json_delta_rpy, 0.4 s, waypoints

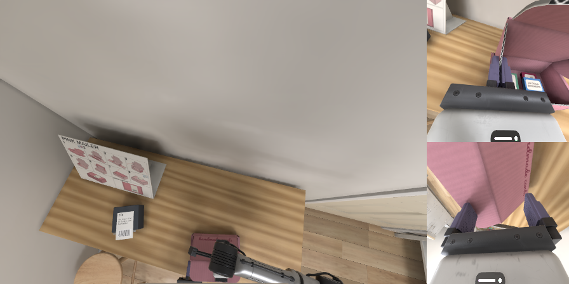R 48 -28 208, -22 0 -98, 97 -5 -22, 92. L 13 90 117, 99 -4 -11, -3 -100 0, 2. Base. Head 0 69. Camera 216 0 977, 36 0 -93, 0 -100 0

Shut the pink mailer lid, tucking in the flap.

{"right": {"position": {"x": -11.2, "y": 0.4, "z": -38.7}, "rotation": {"roll": 0.5, "pitch": 9.3, "yaw": -0.4}}, "left": {"position": {"x": -0.3, "y": 0.0, "z": 0.4}, "rotation": {"roll": -0.3, "pitch": -0.2, "yaw": -0.2}, "grip": 0.00}, "head": {"pan": -0.1, "tilt": 0.0}}
